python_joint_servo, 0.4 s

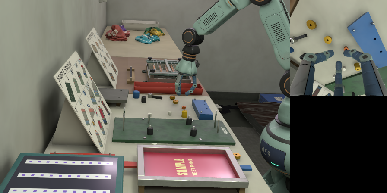R joints 52 14 113 16 41 -154, 278 -352 76, 10 -6 -99, -1 100 -6, 30, tips 0 -23 146, 20 12 146, -20 11 146. Torso joints 208. Base. Camera 1067 1098 561, -37 -88 -30, -93 37 5
arm.servo_j([0.907, 0.252, 1.971, 0.280, 0.714, -2.682])
arm.gripper.move(0.030)
arm.move_thumb(0.000, -0.023, 0.146)
arm.move_index(0.020, 0.012, 0.146)
arm.move_middle(-0.020, 0.011, 0.146)
torso.move(0.208)
base.move(0.000, 0.000, 0.000)

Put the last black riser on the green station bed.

arm.servo_j([0.895, 0.293, 1.888, 0.255, 0.765, -2.662])
arm.move_thumb(0.000, -0.022, 0.146)
